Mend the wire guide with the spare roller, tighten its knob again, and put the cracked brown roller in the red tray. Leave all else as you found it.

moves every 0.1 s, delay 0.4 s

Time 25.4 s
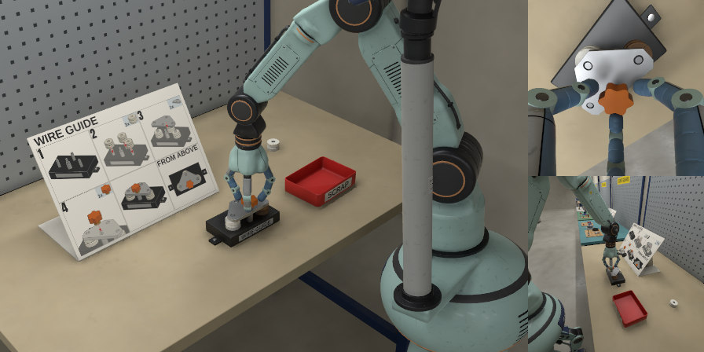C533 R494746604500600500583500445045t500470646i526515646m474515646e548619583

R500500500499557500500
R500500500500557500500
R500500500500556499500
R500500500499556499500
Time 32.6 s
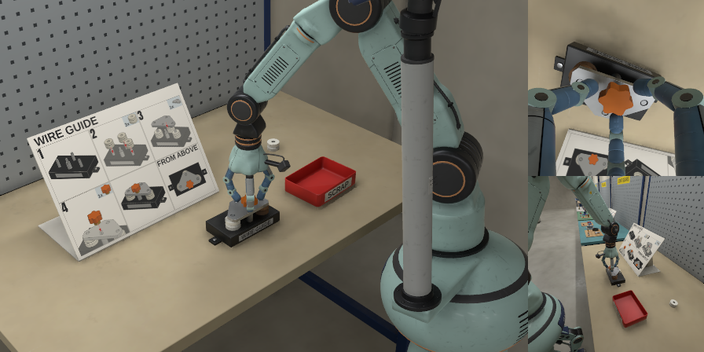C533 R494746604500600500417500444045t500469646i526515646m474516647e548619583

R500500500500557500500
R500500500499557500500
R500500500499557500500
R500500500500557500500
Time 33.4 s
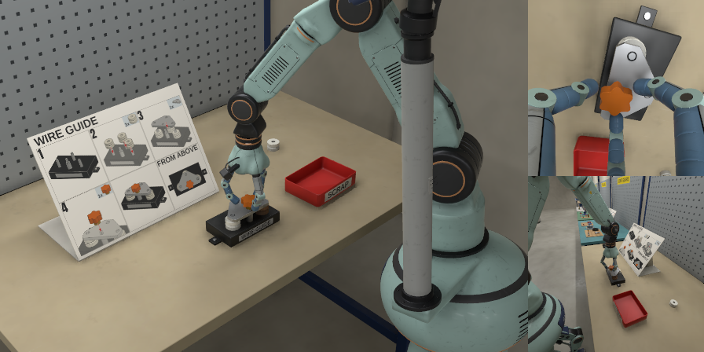C533 R493746604500600499465500594045t500469646i526515646m474516647e548619583

R500500500500551500500t500502500i499500500m501499499
R500500500500543500500t500504499i494497498m506496498
R500500500500529500500t500504500i497498500m504497500
R500500500500517500500t500503501m502498501
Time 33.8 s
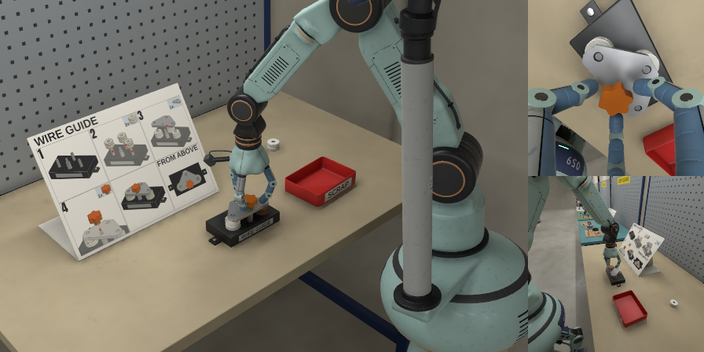C533 R493746604500600500537500593045t500469646i526515646m474516647e548619583

R500500500500509500500t500503501i498499501m502499501
R500500500500502500500t500504501i497498501m504498501
R500500500500490500500t500505500i497498500m504498500
R500500500500476500500t500505500i496498500m501500500
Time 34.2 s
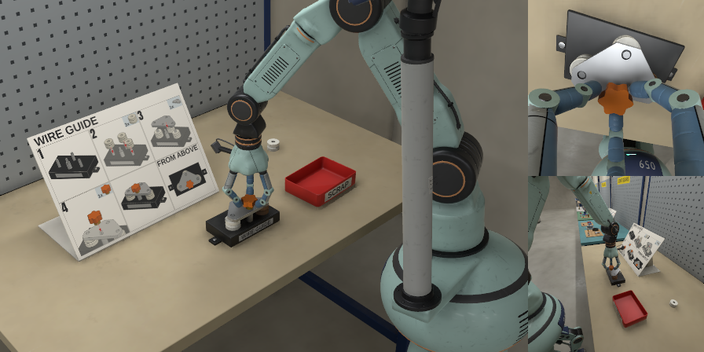C533 R494746604500600500590500544035t500474646i522513645m479512645e548619583

R500500500500461500500t500503499i497498499m505498498
R501500500500450500500t500507496i492495496m511495495
R501500500500446500500t500510495i489493494m514493493
R500499500500444500500t500511495i488492494m515492493
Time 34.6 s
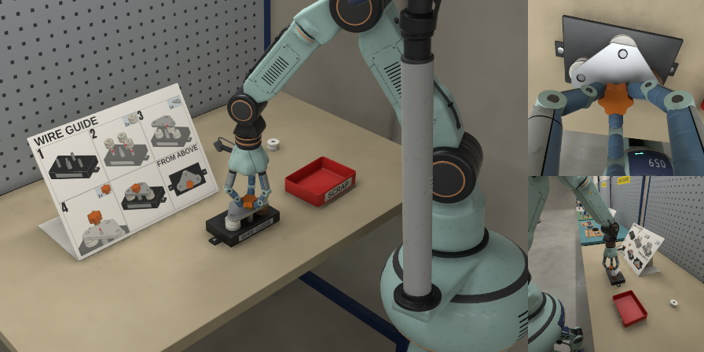C533 R494746604500600500591500542029t500478647i520511647m480511647e548619583

R500499500500443500500t500512495i487492493m515492493
R500499500500444501500i486492493m516491492
R500498500500445501500
R500498500500444500500
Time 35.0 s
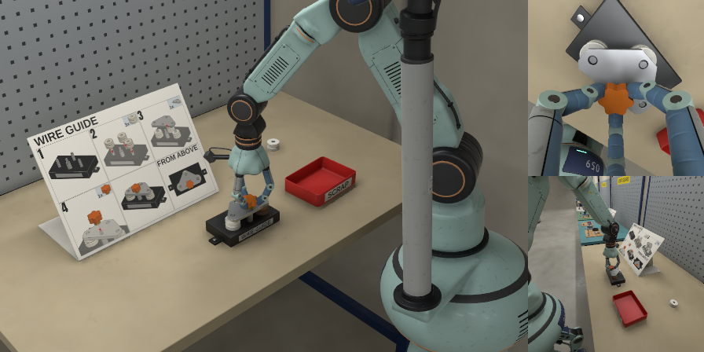C533 R494746604500600500553500585026t500479647i519511646m482510647e548619583

R500498500501444500500
R500498500501444500500
R500498500500444500500
R500498500500444500500
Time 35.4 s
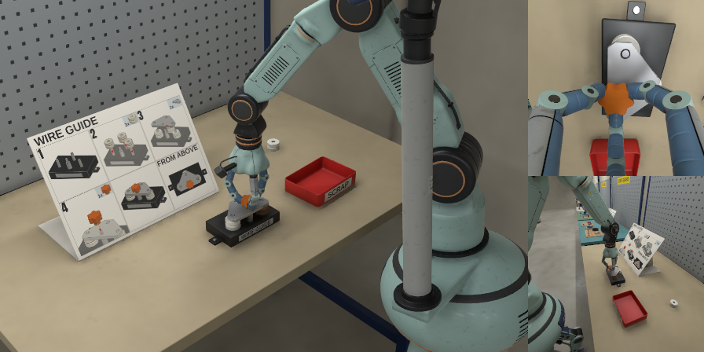C533 R494746604500600500462500593025t500479646i518511646m482510646e548619583

R500498500500444500500
R500498500500445500500
R500498500500444500500
R500498500500444500500
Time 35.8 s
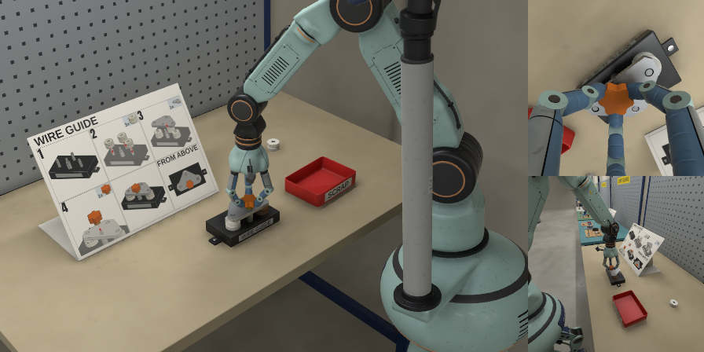C533 R494746604500600500406500534025t500479646i518511646m482510646e548619583

R500498500500444501500
R500497500500444501500
R500497500501444500500
R500497500501445500500
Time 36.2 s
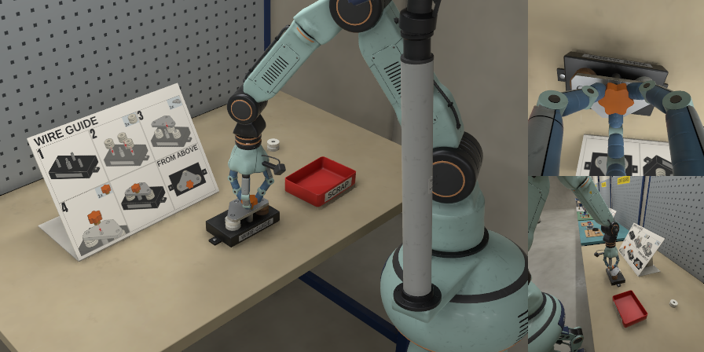C533 R494746604500600500412500453025t500479646i518510646m482510646e548619583

R500497500500451500500
R501500500500462500500
R501501500500478500500
R500500500500492500500
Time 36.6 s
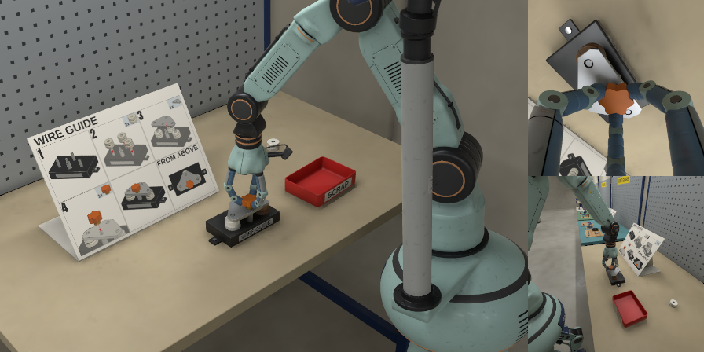C533 R494746604500600500475500403025t500480646i518511646m482510647e548619583

Rt500510496i488494494m512492494
Rt500508496i490495495m510493495
hold
R500496500
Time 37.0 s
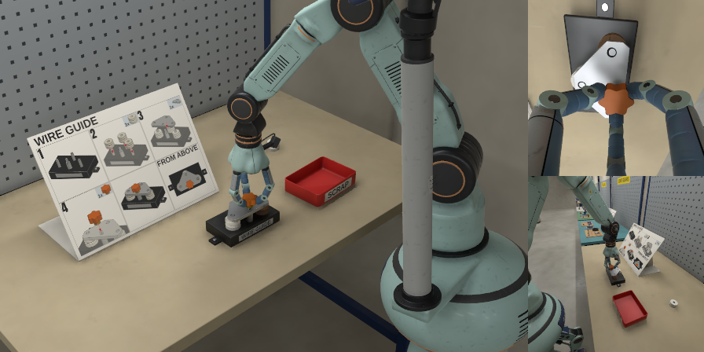C533 R494745604500600500530500404025t500480646i518510646m483511646e549619583

R500490500t500509497i490495496
R501483504500499500500
R501481511500498500500
R501490526500497500500
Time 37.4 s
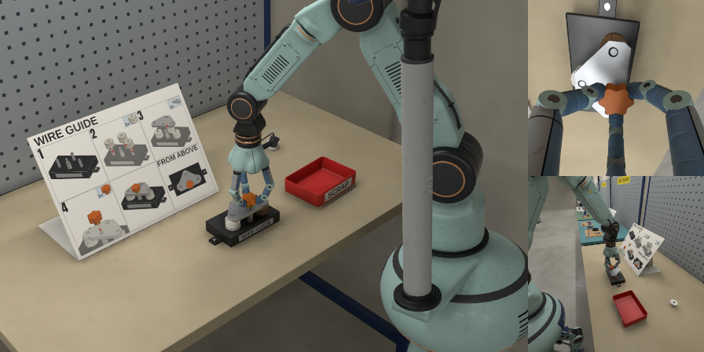C533 R494745604500600500532500405026t500479646i519510646m482510646e548619583

R501502540500496500500
R501511548500495500500
R501514551500495500500m510493495
R502515551501496500500t500510496i488494495m511492495
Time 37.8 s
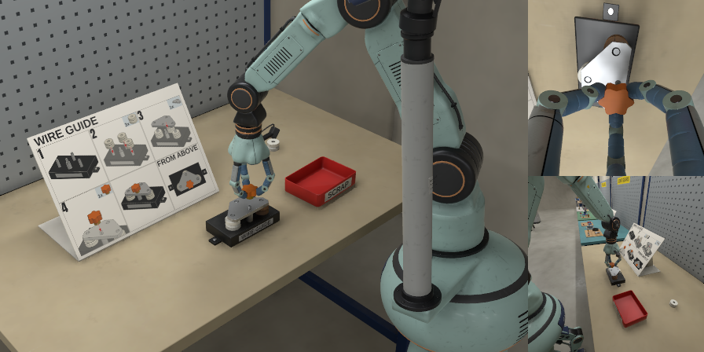C533 R494739606500600500534500406026t500479647i519510646m482510646e552617582

R502515550501496500500t500511495i486494493m513491493
R502516549501495500500t500512495i485493493m514490493
R502518548501495500500m514490492
R502523537501496500500
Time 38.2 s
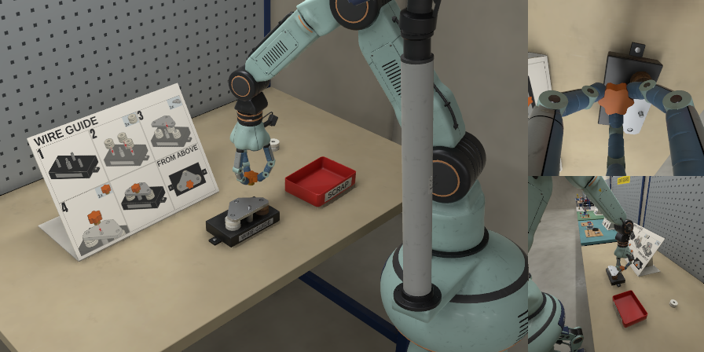C533 R494742625500600499540499408026t500479647i519510646m482510646e549622591

R501527524m515490492
R500524511501499501500
R500518504
R500509500t500510496i488494495m512492494
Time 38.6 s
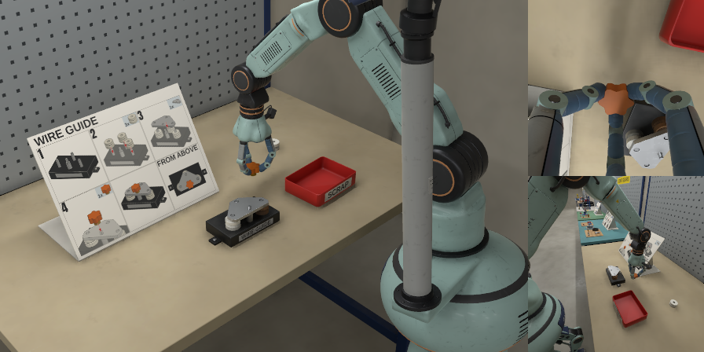C533 R495749646501600499546499411025t500480646i518511646m482510647e545631603

R500503499t500508496i491495496m510493495
hold
hold
R500504500
